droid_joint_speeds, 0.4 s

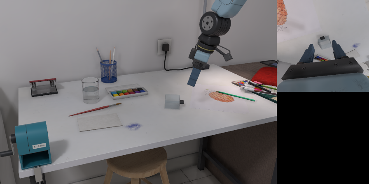R joints -6 23 16 129 6 16 -36, 646 205 123, 17 20 -96, -77 64 0, 60. Camera -222 778 495, 86 -34 -38, -37 -93 0

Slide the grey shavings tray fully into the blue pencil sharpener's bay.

[0.31, 0.37, 0.31, -0.05, -0.10, -0.27, -0.44, 0.36]
